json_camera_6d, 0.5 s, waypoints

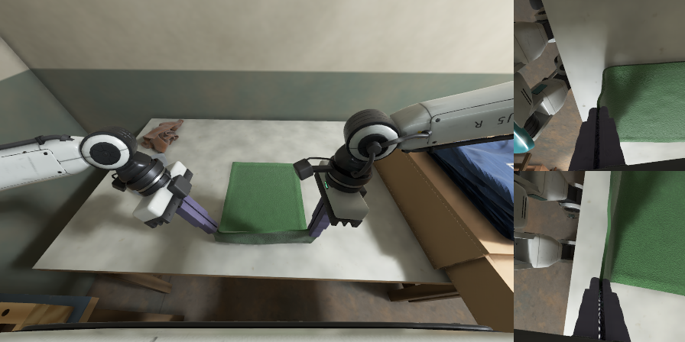R 140 144 418, -9 76 64, 3 -64 76, 3. L -114 138 423, 47 68 56, 4 -65 76, 2. Base. Head 0 49. Camera 1334, 0 -66 -75
{"right": {"position": [0.140, 0.144, 0.418], "rotation": [-0.995, -0.088, -0.037, 0.028, -0.644, 0.765], "gripper": 0.003}, "left": {"position": [-0.114, 0.138, 0.423], "rotation": [-0.884, 0.335, 0.328, 0.036, -0.650, 0.759], "gripper": 0.002}, "base": [0.000, 0.000, 0.000], "head": [0.001, 0.848]}

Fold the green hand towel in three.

{"right": {"position": [0.142, 0.137, 0.462], "rotation": [-0.995, -0.099, -0.028, 0.025, -0.501, 0.865], "gripper": 0.003}, "left": {"position": [-0.113, 0.130, 0.468], "rotation": [-0.886, 0.387, 0.255, 0.030, -0.502, 0.864], "gripper": 0.002}, "base": [0.000, 0.000, 0.000], "head": [0.001, 0.848]}
